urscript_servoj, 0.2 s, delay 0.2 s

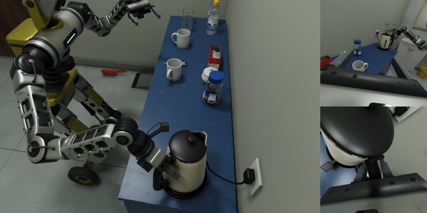R joints 50 53 -25 84 -132 76 -45, 601 -448 164, 65 -10 -75, 59 -56 58, 36. L joints -4 45 37 129 -70 66 -34, 382 261 286, 60 -79 -12, -80 -60 -6, 110. Torso joints 359. Camera 617 -751 811, -11 65 -75, 99 17 0
servoj([0.8655, 0.9287, -0.4290, 1.4575, -2.2982, 1.3320, -0.7824]) # right
rq_move(172) # right
servoj([-0.0730, 0.7836, 0.6427, 2.2514, -1.2216, 1.1474, -0.5973]) # left
rq_move(0) # left
set_torso([0.359])

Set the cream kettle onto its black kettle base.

servoj([0.8510, 0.9568, -0.4116, 1.4902, -2.2738, 1.3448, -0.7749]) # right
rq_move(149) # right
servoj([-0.0721, 0.7846, 0.6430, 2.2513, -1.2210, 1.1474, -0.5962]) # left
